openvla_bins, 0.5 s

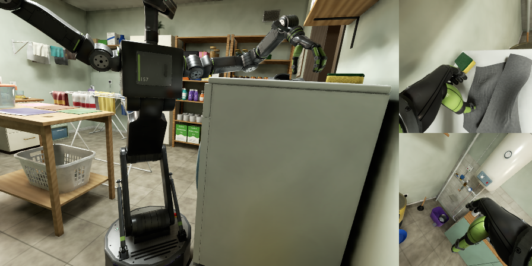R -387 -452 480, -3 100 0, 11 0 -99, 96, tips 15 -12 123, 21 106 124, 4 106 125, -13 107 122, -28 104 102. L 412 -246 750, -1 98 19, -54 -16 83, 66, tips 14 -7 124, 21 -87 125, 4 -87 125, -13 -88 122, -26 -86 110. Camera 1135, 6 -97 -24

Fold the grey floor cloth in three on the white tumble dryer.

128 128 128 128 128 128 255 128 128 128 128 128 128 128 128 128 128 128 128 128 128 128 138 130 129 130 253 163 175 128 128 128 128 128 128 128 128 128 128 128 128 128 128 128
